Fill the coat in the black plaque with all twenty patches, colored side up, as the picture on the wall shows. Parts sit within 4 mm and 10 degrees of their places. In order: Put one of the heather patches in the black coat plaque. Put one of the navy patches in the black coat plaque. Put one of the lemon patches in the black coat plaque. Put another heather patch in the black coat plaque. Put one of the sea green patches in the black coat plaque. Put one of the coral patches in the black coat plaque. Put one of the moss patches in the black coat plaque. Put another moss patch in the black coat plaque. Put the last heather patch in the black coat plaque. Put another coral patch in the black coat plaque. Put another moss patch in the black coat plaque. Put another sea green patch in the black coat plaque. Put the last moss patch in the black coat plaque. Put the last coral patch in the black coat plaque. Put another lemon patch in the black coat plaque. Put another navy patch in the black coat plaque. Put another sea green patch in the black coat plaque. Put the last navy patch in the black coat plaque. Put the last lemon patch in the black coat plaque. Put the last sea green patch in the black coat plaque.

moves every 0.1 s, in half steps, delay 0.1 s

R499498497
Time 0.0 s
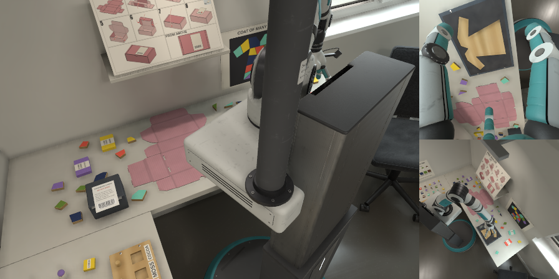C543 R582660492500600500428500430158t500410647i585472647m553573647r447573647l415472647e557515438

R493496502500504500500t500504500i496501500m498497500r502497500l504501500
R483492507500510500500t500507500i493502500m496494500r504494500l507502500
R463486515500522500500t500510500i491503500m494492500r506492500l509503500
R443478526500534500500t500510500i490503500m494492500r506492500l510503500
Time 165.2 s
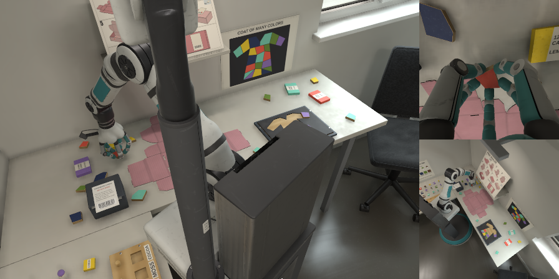C543 R399710457500600500562500579032t500477647i523493647m514519646r485521647l477493647e461579409

R630498495
R641500507
R641498507
R639498508
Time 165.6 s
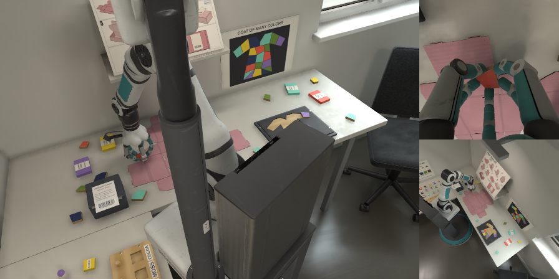C543 R426710456499600500562501578032t500477647i523493647m514519646r485521647l477493647e476571406

R636498509
R621500509
R601498508
R570498506
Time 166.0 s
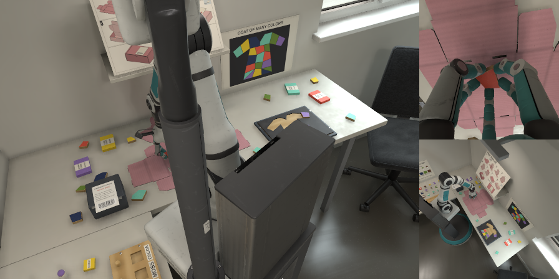C543 R453710458499600500562501578032t500477647i523493647m514519646r485521647l477493647e487567403

R542498501
R519500500
R506500500
hold
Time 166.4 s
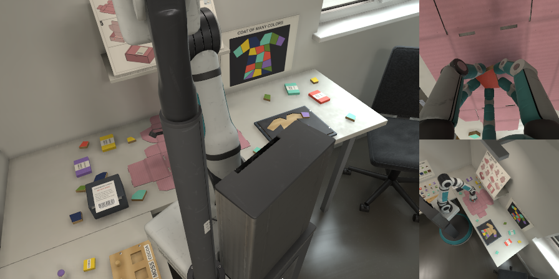C543 R461710458500600500562500579032t500477647i523493647m514519646r485521647l477493647e489567402

hold
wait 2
R500498500i494499498m496499498l507501497
hold
hold
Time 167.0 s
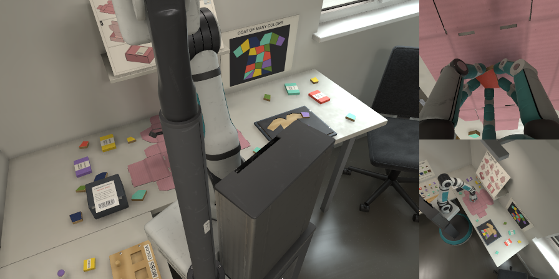C543 R461710459500600500562500579032t500477647i523493647m514519646r485520647l478493647e489567402

R501500498
hold
B500499500
B504491500
B511478499
B519465498
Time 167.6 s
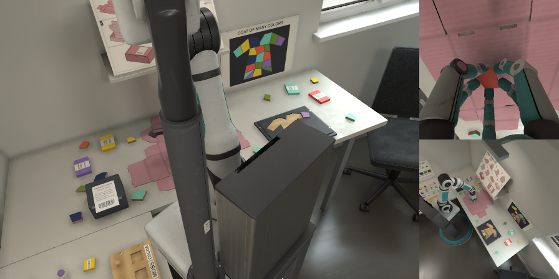C543 R461710460500600500562500579032t500477647i523493647m514520646r485520647l478493647e490567407

B523458498
B522459499
B517468499
B509482499
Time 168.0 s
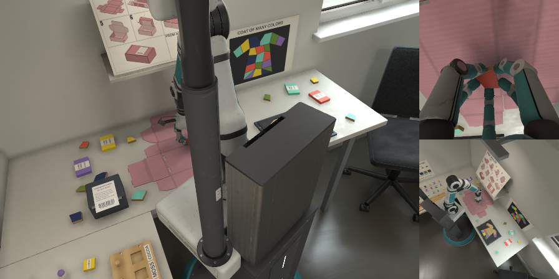C543 R468710480500600500562500578032t500477647i523493647m514520646r485520647l478493647e496567425

Rm497498499r504494498
hold
hold
hold
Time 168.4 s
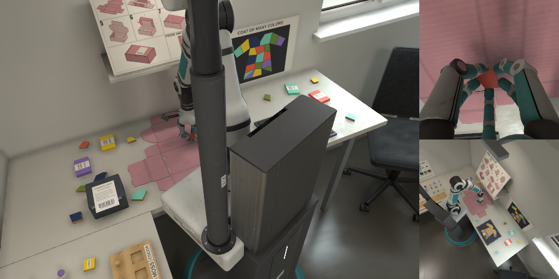C543 R469710482500600500562500578032t500477647i523493647m514520646r485520647l478493647e497567426

hold
hold
hold
R504498499
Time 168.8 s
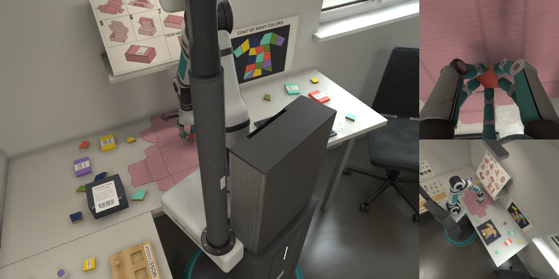C543 R469710482500600500562500578032t500477647i523493647m514520646r485520647l478493647e497567426

R514498502500496500500
R528498505500492500500
R554498509500484500500
R577498515500476500500
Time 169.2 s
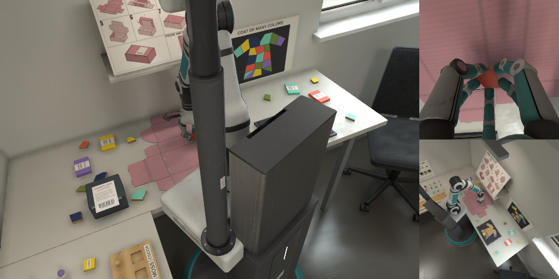C543 R473710483500600500559500581032t500477647i523493647m514520646r485520647l478493647e499567426

R603498521500468500500
R620500524500462500500
R629500525500458500500
R629498525501458498500
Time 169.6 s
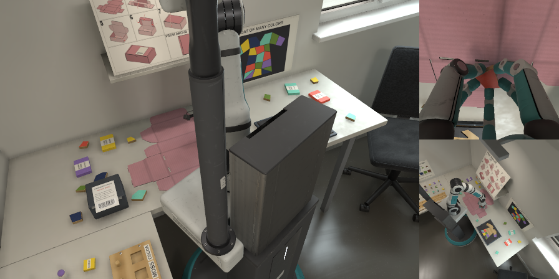C543 R496710488499600499537501593032t500477647i523493647m514520646r485520647l478493647e507566428

R629498525501458498500
R629500525501458498500
R630500528501460498500
R630498528501460498500
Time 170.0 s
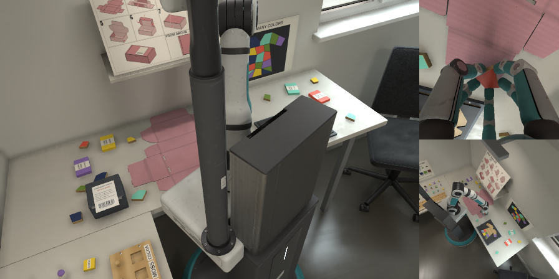C543 R523710493499600499507501600032t500477647i523493647m514520646r485520647l478493647e516568432

R630498526501458498500
R630500526501458496500
R628500527501458496500
R628498527501458498500
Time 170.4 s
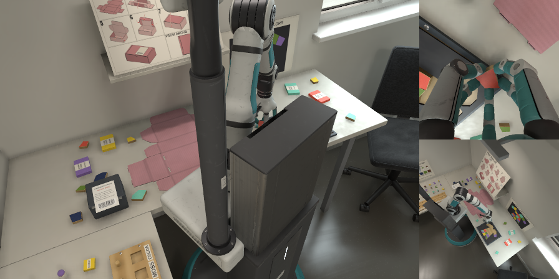C543 R551710499499600500476500597032t500477647i523493647m514519646r485520647l478493647e527572437

R628498527501460498500
R622500525501460498500
R606500522501466498500
R585498517501472498500
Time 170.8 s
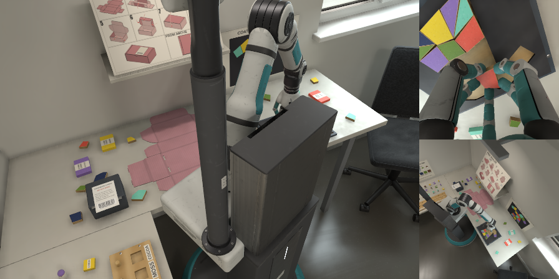C543 R578710505499600500449500586032t500477647i523493647m514520646r485520647l478493647e539579443

R557502512501480498500
R534506507501488498500
R514512502
R503514499
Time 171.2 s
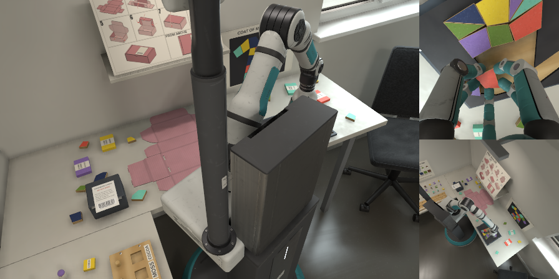C543 R589711507499600500438500578032t500477647i523493647m514519646r485520647l478493647e544583445

R498512499501500498500
R498508499t500503499i496499499m499498499r503495498l505501498
R498504499t500501500i499500500m500499500r501498500l502500500
Rt500499500i501500500m500501500r500501500l499500500
